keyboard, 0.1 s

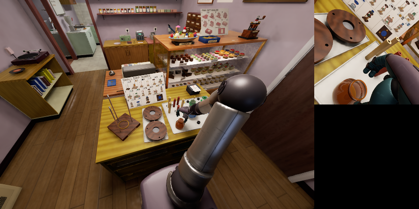R 192 653 517, 0 100 0, -54 0 84, 60, tips 15 9 124, 24 84 125, 6 84 126, -10 40 66, -22 39 60. Base. Camera 774, 0 70 72, 100 0 0

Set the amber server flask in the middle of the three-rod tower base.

> f6
